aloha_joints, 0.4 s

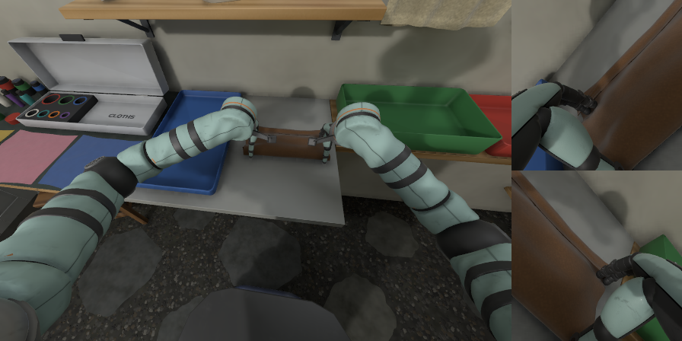R joints 59 34 -33 101 61 -109 83, 607 -123 14, 0 0 -100, 100 1 0, 81, tips 13 -10 103, 18 88 104, 3 89 105. L joints 68 39 -48 100 65 -105 96, 603 95 14, -1 0 -100, -100 -2 1, 81, tips 12 9 103, 18 -88 105, 4 -89 105. Torso joints 141. Base. Head 9 41. Camera 213 12 456, 54 11 -83, 14 -99 -4
[1.193, 0.675, -0.839, 1.746, 1.136, -1.828, 1.671, 1.00, 0.012, 0.009, 0.103, 0.018, -0.088, 0.105, 0.004, -0.089, 0.105, 1.024, 0.591, -0.577, 1.762, 1.057, -1.897, 1.454, 1.00, 0.013, -0.010, 0.103, 0.018, 0.088, 0.104, 0.003, 0.089, 0.105, 0.141, 0.000, 0.000, 0.000, 0.149, 0.719]

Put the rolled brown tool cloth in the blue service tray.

[1.193, 0.675, -0.839, 1.746, 1.136, -1.828, 1.671, 0.78, 0.013, -0.005, 0.104, 0.018, -0.077, 0.105, 0.004, -0.080, 0.105, 1.024, 0.591, -0.577, 1.762, 1.057, -1.897, 1.454, 0.81, 0.013, 0.000, 0.105, 0.018, 0.075, 0.105, 0.003, 0.081, 0.105, 0.141, 0.000, 0.000, 0.000, 0.147, 0.720]
